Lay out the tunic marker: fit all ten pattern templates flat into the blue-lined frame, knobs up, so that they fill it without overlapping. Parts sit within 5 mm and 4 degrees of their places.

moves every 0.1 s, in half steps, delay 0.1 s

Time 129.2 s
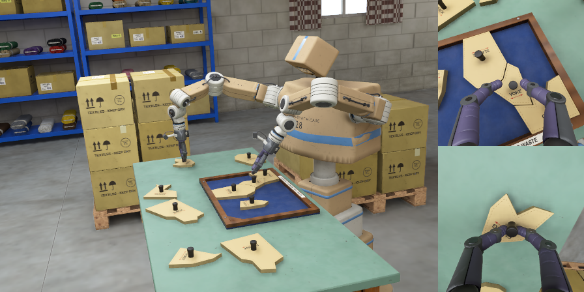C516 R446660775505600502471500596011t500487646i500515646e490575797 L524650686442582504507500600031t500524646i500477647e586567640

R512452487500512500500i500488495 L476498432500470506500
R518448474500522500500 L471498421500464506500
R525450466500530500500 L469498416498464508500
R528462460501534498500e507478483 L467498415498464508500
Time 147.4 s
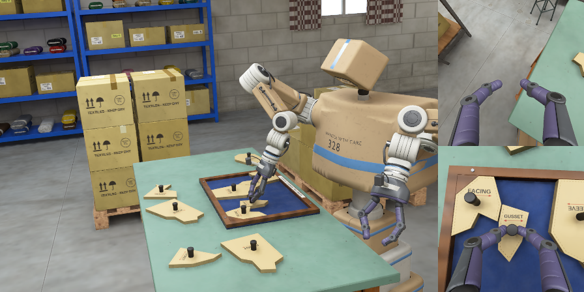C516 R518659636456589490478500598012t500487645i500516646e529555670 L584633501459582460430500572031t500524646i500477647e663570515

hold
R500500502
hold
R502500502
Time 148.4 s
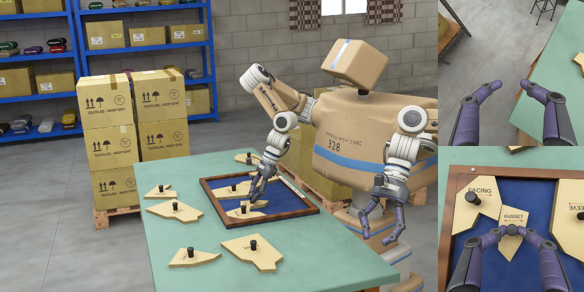C516 R519659636456589490478500598012t500487645i500515646e529555669 L584633501459582460430500572031t500524646i500477647e663570515

Rt500498500i500502500 L457508540498504502500e445480507
Rt500496500i500504500 L442512551498506502500e426474513
R499496504t500491500i500508500 L430512561497506504500
Rt500491500 L428514562497506504500
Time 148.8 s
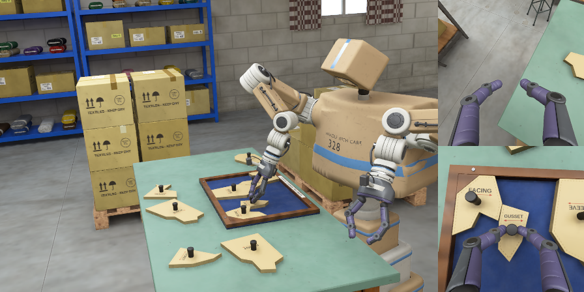C516 R519659636456589490478500598017t500484646i500518646e529555669 L575635508457581460432500573031t500524646i500477647e652566516

R502488502t500494500i500504500 L430514563497506504500
R502478500t500498500 L425516564497508505500
R502464502 L425516564497508505500
R499456504 L428514562497506504500
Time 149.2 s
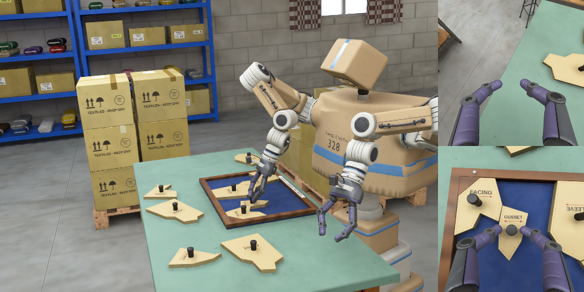C516 R518657636456589490478500598031t500476646i500524646e529554670 L559639521453579460435500576031t500524646i500477647e632564522

R487462512 L427514564497506505500
R471476520500496500500 L430514563497508505500e427510548
R444488531500492502500e464512566 L428516560497508504500e430512551
R423494543499492504500e449532587 L428514562497506504500
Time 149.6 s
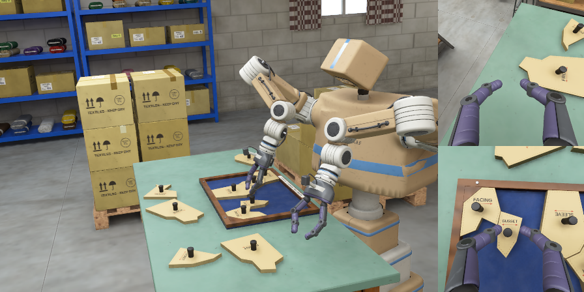C516 R515650638456589489477500597031t500476646i500524646e529549678 L543643534449577461439500579031t500524646i500477647e615566531

R411498553499490504500e445548607 L427516564497506505500
R408498556499490506500e454554613 L430514563497508505500
R408498556499490506500e466558611 L435512556497508505500
R409498554499488506500e478564604 L443512547499506504500
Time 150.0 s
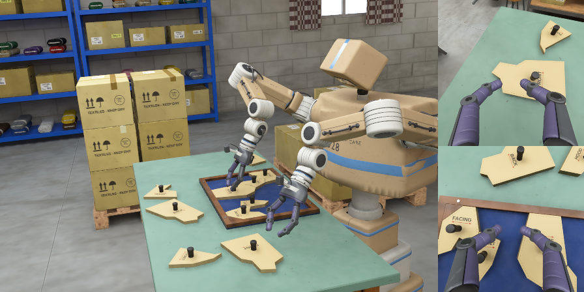C516 R494650650454588485469500595031t500476646i500524646e517561707 L524647549445575462444501583031t500524646i500477647e598571547

R409496552499488506500e488566598 L458508536499504504500
R407496554499488506500e498558585 L475504523
R407496554499488506500e506546569 L490502510500502502500
R410496550499490506500e507544555
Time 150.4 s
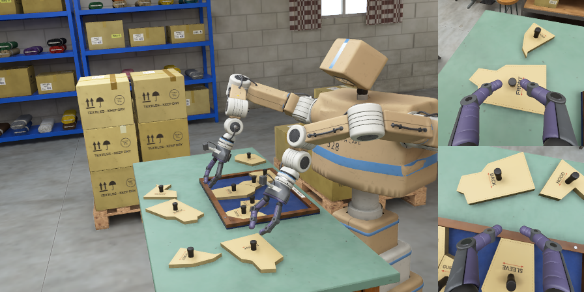C516 R475650660454586481462500592031t500476646i500524646e516571723 L516649556443573463445501584031t500524646i500477647e594574553

R410496550499490506500
R407496552498488508500 L504496499
R407496552496488507500
R409496552497488505500
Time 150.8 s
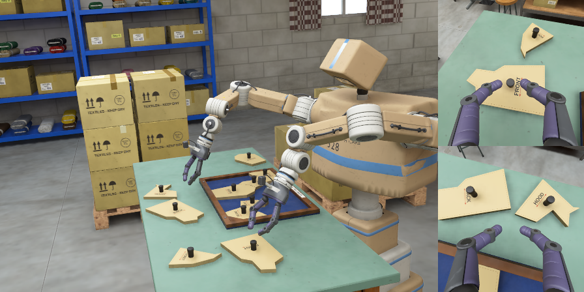C516 R455650671452585476455500589031t500476646i500524646e517578733 L515650556443573463446500584031t500524646i500477647e594574553

R412494549499488506500
R424494539499490506500
R443494529499494506500
R466494517499496504500
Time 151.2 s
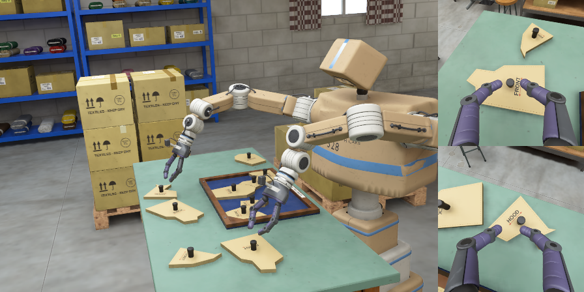C516 R435650682452583471448500585031t500476646i500524646e516581731 L515649556443573463446500584031t500524646i500477647e594574553

R486494509
R498494502
hold
hold
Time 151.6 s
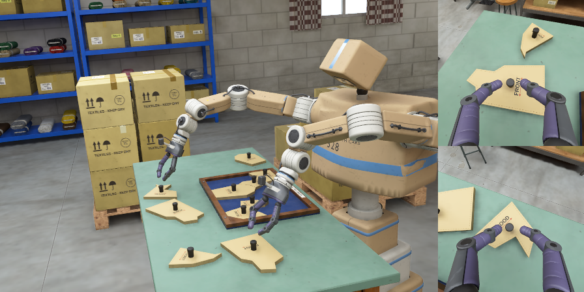C516 R430649685452582470446500584031t500476646i500524646e515582729 L515649556443573463446500584031t500524646i500477647e594574553

hold
hold
R507496497 L504498499
R507496495 L505498497
L505498497
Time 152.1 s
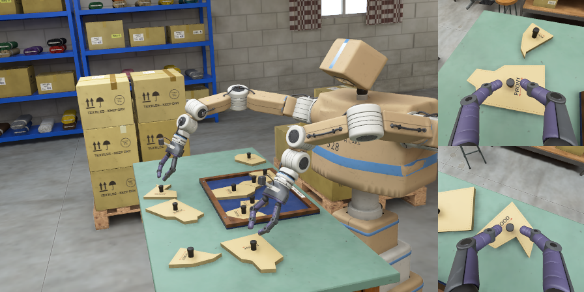C516 R431650684452582470446500584031t500476646i500524646e515582729 L515650556443573463446500584031t500524646i500477647e594574553

hold
L504498499
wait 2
L502498498
L500500498
L496508497
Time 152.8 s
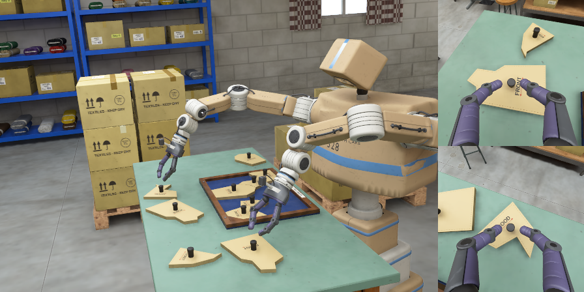C516 R431650684452582470446500584031t500476646i500524646e515581729 L515650556443573463446500584031t500524646i500477647e594574553

L497520495
L497536495
L497546495t500496500i500505500
L499536496
